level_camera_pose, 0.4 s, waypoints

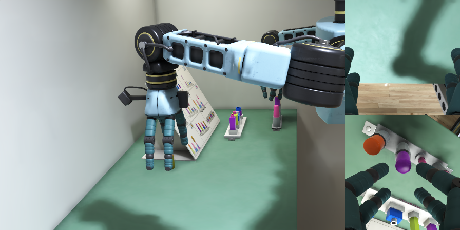R 357 474 1753, 0 100 0, 26 0 -96, 31, tips 19 -24 131, 19 24 131, -19 24 131, -19 -24 131. L -36 333 867, 0 100 0, 25 0 97, 112, tips 19 66 131, 19 -66 131, -19 -66 131, -19 66 131. Base. Camera 582, -2 29 96, 100 8 0
R589619688500600500526500404031t500500500i500500500m500500500r500500500 L491583467500600500525500597112t500500500i500500500m500500500r500500500 B500500500

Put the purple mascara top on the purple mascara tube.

R589621688500600500527500404031t500499500i500501500
